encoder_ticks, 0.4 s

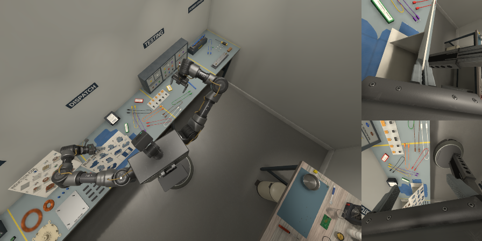R joints 159 54 -133 103 -83 50 -161, 431 -393 564, 7 31 -95, -90 -39 -19, 110. L joints 100 62 -126 80 -58 57 49, 455 415 249, -20 -72 -66, -84 -22 49, 3. Torso joints 919. Base. Camera -128 -68 1512, 30 -18 -94, -56 -83 -2
3853,2659,533,3219,1107,2613,215,110,3182,2749,617,2962,1388,2700,2603,3,919,0,0,2048

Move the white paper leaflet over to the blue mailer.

3853,2659,533,3219,1107,2613,215,110,3185,2750,618,2965,1385,2693,2606,43,918,0,0,2048
